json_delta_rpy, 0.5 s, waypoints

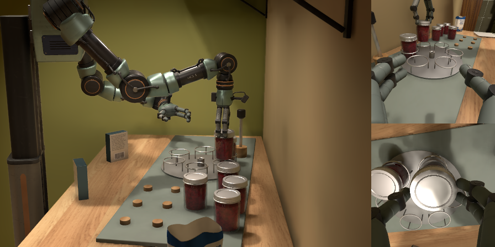R 592 -202 170, 0 0 -100, -39 -92 0, 64, tips 0 -41 145, 12 41 146, -12 40 146. L 471 136 144, 19 -97 -12, -98 -20 1, 79, tips 0 49 146, 12 -47 146, -12 -47 147. Base. Camera 211 -1826 587, 15 96 -23, 99 -15 -1

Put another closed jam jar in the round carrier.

{"right": {"position": {"x": 1.0, "y": 0.6, "z": -37.6}, "rotation": {"roll": -0.5, "pitch": -0.2, "yaw": 0.0}, "grip": 0.39, "thumb": {"thumb_x": 0.0, "thumb_y": 23.5, "thumb_z": -5.0}, "index": {"index_x": 0.0, "index_y": -19.9, "index_z": -3.0}, "middle": {"middle_x": 0.0, "middle_y": -18.9, "middle_z": -3.0}}, "left": {"position": {"x": -0.1, "y": 0.3, "z": 0.0}, "thumb": {"thumb_x": 0.0, "thumb_y": 0.2, "thumb_z": 0.0}, "index": {"index_x": 0.0, "index_y": -0.1, "index_z": -0.1}, "middle": {"middle_x": 0.0, "middle_y": -0.5, "middle_z": -0.3}}, "base": {"forward": 0.1, "left": 0.0, "turn_left": 0.0}}
